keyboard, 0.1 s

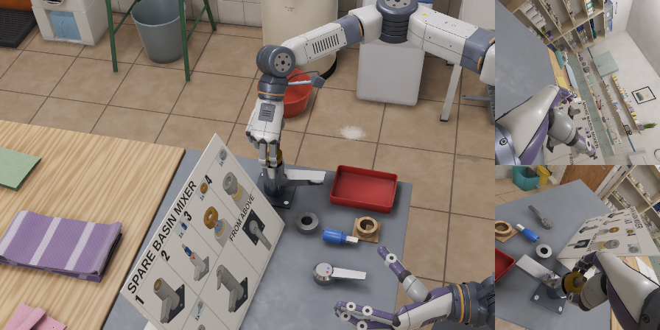R -18 1084 1041, 0 100 1, -29 1 -96, 38, tips 15 19 124, 24 72 125, 6 74 126, -10 43 56, -22 42 51. L 122 881 559, -77 -15 62, 63 -18 75, 96, tips 15 12 123, 21 -106 124, 4 -106 125, -13 -107 122, -28 -104 102. Camera 1218, -5 73 68, 100 7 0

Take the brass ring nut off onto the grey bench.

R> r2 q2 x15 thumb 0 -1 1 index 0 1 1 middle 0 1 0
